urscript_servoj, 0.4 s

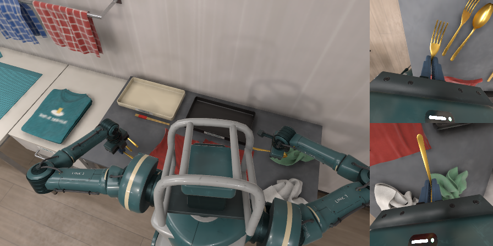R joints 100 50 -114 114 -102 68 -25, 452 -211 107, 19 -1 -98, 98 3 19, 5. L joints 91 110 -110 124 79 -74 92, 247 468 72, 1 -1 -100, 97 -23 1, 5. Torso joints 448. Base. Camera -157 -29 1122, 52 21 -83, 33 -94 -3
servoj([1.7385, 0.8724, -1.9821, 1.9828, -1.7738, 1.1889, -0.4447]) # right
rq_move(243) # right
servoj([1.5914, 1.9171, -1.9222, 2.1584, 1.3802, -1.2919, 1.6093]) # left
rq_move(243) # left
set_torso([0.448])
set_base([0.000, 0.000, 0.0000])

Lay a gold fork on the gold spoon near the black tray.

rq_move(244) # right
servoj([1.5687, 1.8283, -1.8986, 2.2505, 1.3631, -1.3081, 1.5376]) # left
rq_move(247) # left
